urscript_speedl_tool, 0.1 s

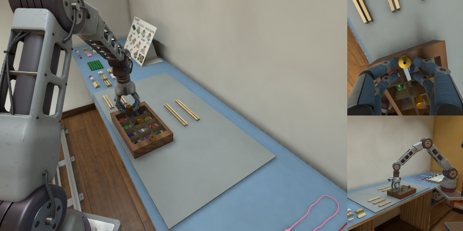R -222 563 748, 0 100 -1, 97 0 25, 34, tips 18 -25 147, 18 25 146, -18 25 146, -18 -24 147. Base. Camera 1402, 0 63 77, 100 0 0

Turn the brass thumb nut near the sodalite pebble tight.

speedl(in_tool([0.014, 0.041, 0.003, 0.04, 0.06, -2.21]), a=5)
rq_move(187)
set_thumb([0.000, 0.000, 0.000])
set_index([0.000, 0.000, 0.000])
set_middle([0.000, 0.000, 0.000])
set_ring([0.000, 0.000, 0.000])
set_base([0.000, 0.000, 0.00])
